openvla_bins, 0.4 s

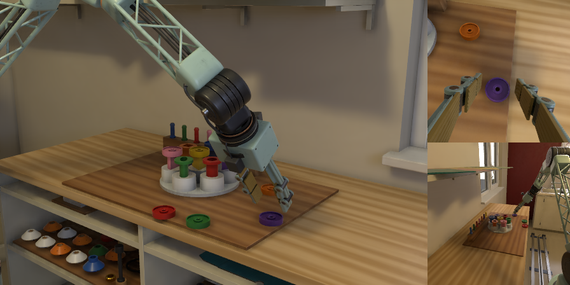R 135 132 1254, 35 66 67, 79 18 -59, 72. Base. Camera 1423, 0 -96 -27

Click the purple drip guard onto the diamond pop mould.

128 132 128 128 128 128 104 128 128 128
